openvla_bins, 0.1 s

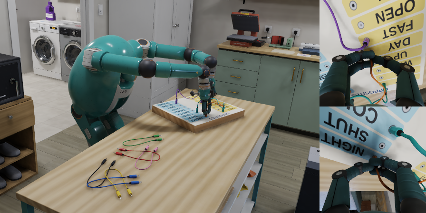R 253 41 1749, 12 94 33, 34 -35 87, 0, tips 0 -6 128, 12 1 127, -12 -1 127. L 279 -36 1938, -6 93 36, 95 -6 31, 0, tips 0 9 129, 12 -4 129, -12 -3 130. Base. Camera 705, 6 -93 -35

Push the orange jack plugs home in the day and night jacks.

128 128 128 128 128 128 0 128 128 128 128 128 128 128 128 128 128 128 128 128 128 128 0 128 127 127 128 128 128 128 128 128 128 128 128
